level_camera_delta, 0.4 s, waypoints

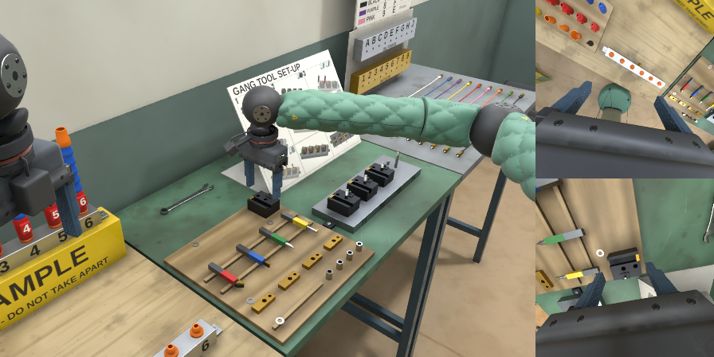R -9 621 947, 0 100 0, -76 0 65, 72. L -258 351 396, 0 100 0, 39 0 92, 110. Camera 1559, 0 53 85, 100 0 0

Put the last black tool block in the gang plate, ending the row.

R501542500500500500500 L500500500500500500500
